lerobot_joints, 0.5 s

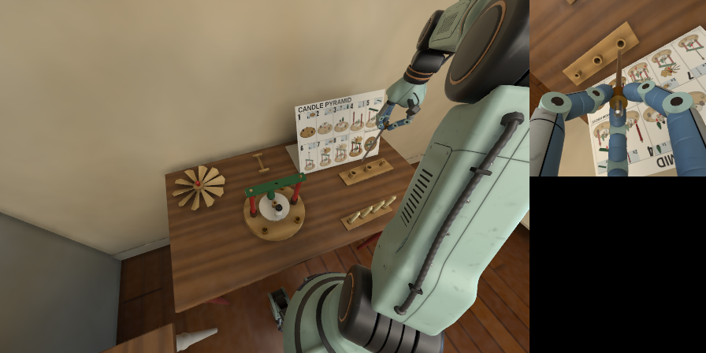R joints 43 21 84 5 69 -71, 383 -355 311, 0 -1 -100, 89 45 -1, 12, tips 0 -14 146, 13 7 146, -12 7 146. Torso joints 284. Base. Camera 40 186 725, 55 -19 -81, -33 -94 0
{"j1.pos": 43.3, "j2.pos": 21.0, "j3.pos": 84.2, "j4.pos": 4.7, "j5.pos": 69.1, "j6.pos": -71.4, "grip.pos": 9, "thumb_x.pos": 0.0, "thumb_y.pos": -13.6, "thumb_z.pos": 146.2, "index_x.pos": 13.3, "index_y.pos": 7.1, "index_z.pos": 146.5, "middle_x.pos": -11.6, "middle_y.pos": 6.7, "middle_z.pos": 146.5, "t1.pos": 284.2, "forward.pos": 0.0, "left.pos": 0.0, "turn_left.pos": 0.0}

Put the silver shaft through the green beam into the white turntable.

{"j1.pos": 33.6, "j2.pos": 8.6, "j3.pos": 93.5, "j4.pos": 3.6, "j5.pos": 72.0, "j6.pos": -68.2, "grip.pos": 0, "thumb_x.pos": 0.0, "thumb_y.pos": -1.3, "thumb_z.pos": 139.6, "index_x.pos": -3.2, "index_y.pos": -1.7, "index_z.pos": 136.7, "middle_x.pos": 5.1, "middle_y.pos": -2.4, "middle_z.pos": 135.8, "t1.pos": 284.2, "forward.pos": 0.0, "left.pos": 0.0, "turn_left.pos": 0.0}
